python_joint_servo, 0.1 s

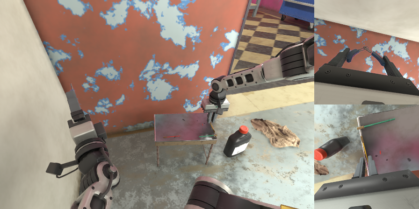R joints 5 53 -30 47 73 -50 -151, 273 -560 237, 0 1 -100, 81 59 0, 11. L joints 39 3 -77 60 -93 -40 45, 566 -113 531, 84 -50 20, -17 10 98, 96. Torso joints 68. Camera 202 77 838, 39 -66 -65, -87 -50 -1
right.servo_j([0.089, 0.919, -0.519, 0.821, 1.277, -0.874, -2.635])
right.gripper.move(0.011)
left.servo_j([0.677, 0.047, -1.343, 1.046, -1.629, -0.699, 0.786])
left.gripper.move(0.096)
torso.move(0.068)

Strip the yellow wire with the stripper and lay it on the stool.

right.servo_j([0.114, 0.891, -0.523, 0.766, 1.274, -0.865, -2.670])
left.servo_j([0.677, 0.047, -1.343, 1.045, -1.630, -0.700, 0.788])
